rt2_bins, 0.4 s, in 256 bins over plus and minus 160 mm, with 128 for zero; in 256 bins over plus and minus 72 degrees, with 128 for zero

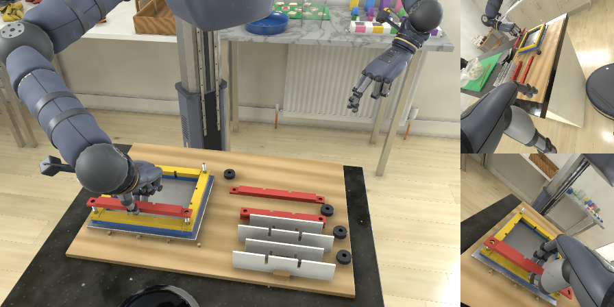R 384 -440 90, -4 1 -100, -74 68 3, 14, tips 15 32 124, 23 61 125, 6 61 125, -10 41 57, -21 38 54. L 440 180 146, 0 0 -100, 5 100 0, 96, tips 15 12 123, 24 -105 124, 6 -106 125, -10 -40 67, -21 -39 60. Base. Camera 930 -574 635, -65 43 -62, 56 83 -2

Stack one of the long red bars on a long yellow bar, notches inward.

0 128 128 124 128 128 128 255 128 128 128 128 128 128 128 128 128 128 128 128 128 128 128 128 128 128 128 128 128 0 128 128 128 128 128 128 128 128 128 128 128 128 128 128 128 128 128 128
